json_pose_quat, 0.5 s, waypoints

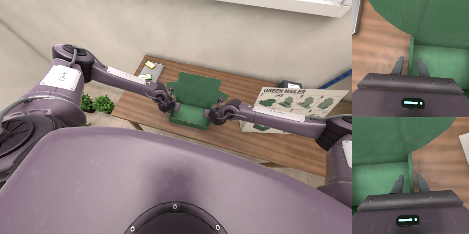R 486 -100 888, 49 2 -87, 4 -100 0, 36. L 480 144 890, 49 1 -87, 2 -100 0, 36. Base. Camera 115 17 1559, 39 12 -91, 28 -96 0
{"right": {"position": [0.486, -0.100, 0.888], "rotation": [0.006, -0.967, -0.018, -0.254], "gripper": 0.036}, "left": {"position": [0.480, 0.144, 0.890], "rotation": [0.003, -0.967, -0.009, -0.255], "gripper": 0.036}, "base": [0.000, 0.000, 0.000]}

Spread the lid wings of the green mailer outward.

{"right": {"position": [0.475, -0.138, 0.991], "rotation": [0.049, -0.942, -0.283, -0.172]}, "left": {"position": [0.467, 0.179, 0.992], "rotation": [-0.046, -0.948, 0.264, -0.175]}}
